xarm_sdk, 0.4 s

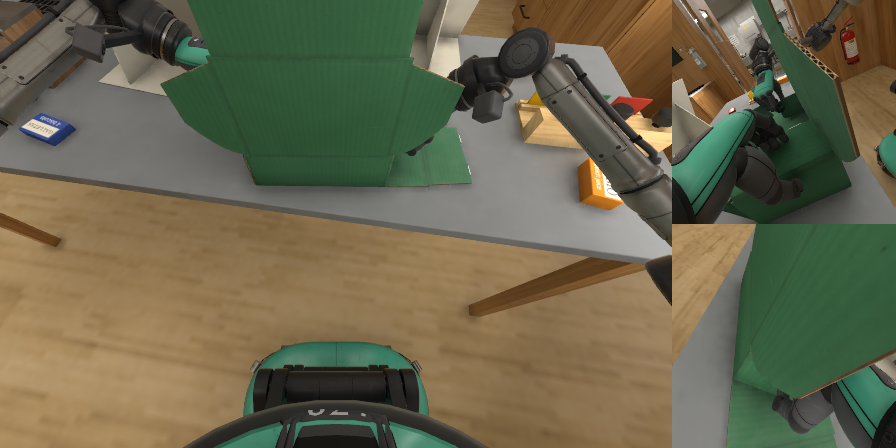R 532 -106 34, -8 13 -99, 45 89 8, 0, tips 18 36 106, 19 50 107, 7 45 62, -10 43 56, -22 42 51. L 540 134 93, -22 -32 -92, -1 94 -33, 51, tips 15 -13 124, 20 -80 125, 4 -77 122, -12 -79 120, -28 -83 110. Base. Head 0 47. Camera 185 1 394, 47 0 -88, 0 -100 0
right.set_servo_cartesian([531.5, -106.0, 34.3, 175.1, -7.6, 153.8])
right.set_gripper_position(0)
right.move_thumb(17.9, 36.4, 105.8)
right.move_index(19.4, 50.5, 106.8)
right.move_middle(6.5, 45.2, 62.4)
right.move_ring(-9.8, 43.0, 55.9)
right.move_little(-21.9, 41.8, 51.1)
left.set_servo_cartesian([539.5, 133.8, 93.0, -160.2, -12.0, 176.0])
left.set_gripper_position(450)
left.move_thumb(15.2, -12.9, 124.2)
left.move_index(20.5, -80.2, 125.4)
left.move_middle(3.7, -77.2, 122.3)
left.move_ring(-11.9, -79.1, 119.9)
left.move_little(-27.8, -83.0, 109.5)
base.move(0.0, 0.0, 0.0)
head.move(0.1, 46.9)

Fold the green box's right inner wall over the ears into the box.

right.set_servo_cartesian([535.1, -106.7, 31.1, 175.3, -8.0, 153.7])
right.set_gripper_position(1)
right.move_thumb(21.1, 57.8, 91.5)
right.move_index(24.4, 31.6, 92.2)
right.move_middle(6.6, 44.5, 62.8)
right.move_ring(-10.0, 43.1, 55.6)
right.move_little(-21.6, 41.9, 51.3)
left.set_servo_cartesian([543.3, 128.1, 91.9, -166.2, -12.0, 177.7])
left.set_gripper_position(481)
left.move_thumb(15.1, -13.0, 124.2)
left.move_middle(3.6, -85.1, 128.3)
left.move_ring(-13.5, -82.3, 122.7)
left.move_little(-27.9, -83.1, 109.5)
base.move(-0.5, -0.2, 0.0)
head.move(0.2, 46.9)
